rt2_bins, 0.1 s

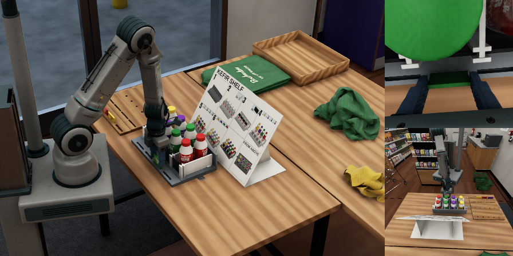R 353 164 31, 0 0 -100, 35 -94 0, 55. Base. Camera 150 -1624 1438, 15 80 -58, 98 -19 0

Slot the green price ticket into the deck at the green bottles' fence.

0 128 128 126 128 128 128 141 128 128 128
